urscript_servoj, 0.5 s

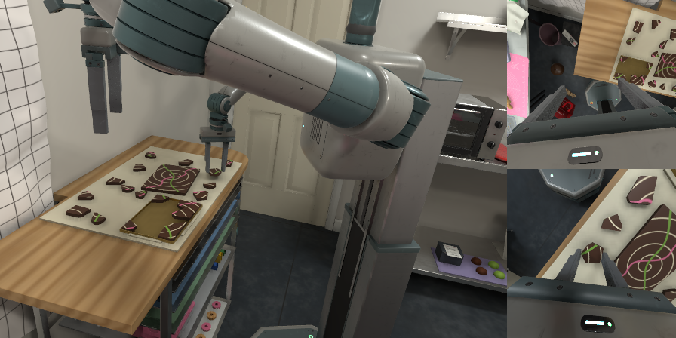R joints 42 90 -77 130 65 -63 -56, 329 -479 48, 0 0 -100, 98 19 0, 51. L joints 109 28 -88 97 108 -98 71, 585 104 413, 0 0 -100, 0 -100 0, 128. Torso joints 803. Base. Camera 421 842 634, -17 -90 -40, -99 14 10
servoj([0.7341, 1.5718, -1.3487, 2.2646, 1.1421, -1.1073, -0.9712]) # right
rq_move(153) # right
servoj([1.8987, 0.4820, -1.5421, 1.6933, 1.8825, -1.7115, 1.2387]) # left
rq_move(0) # left
set_torso([0.803])
set_base([0.000, 0.000, 0.0000])

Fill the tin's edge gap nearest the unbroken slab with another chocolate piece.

servoj([0.8198, 1.3600, -1.2737, 2.2959, 1.1560, -1.3439, -0.1166]) # right
rq_move(163) # right
servoj([1.8988, 0.4820, -1.5421, 1.6922, 1.8826, -1.7117, 1.2378]) # left
set_base([0.000, 0.000, -0.0003])
